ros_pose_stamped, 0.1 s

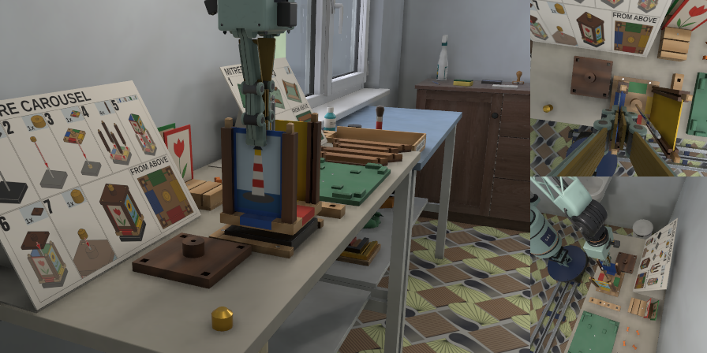R 726 -159 203, 0 0 -100, 0 -100 0, 2. Camera 329 661 384, 41 -87 -27, -91 -43 0
pose: {position: {x: 0.7265, y: -0.1587, z: 0.2026}, orientation: {x: 1.000, y: 0.000, z: -0.001, w: 0.000}}
gripper: {position: 0.0018}

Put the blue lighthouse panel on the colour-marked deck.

pose: {position: {x: 0.7264, y: -0.1587, z: 0.1992}, orientation: {x: 1.000, y: 0.000, z: 0.000, w: 0.001}}
gripper: {position: 0.0000}
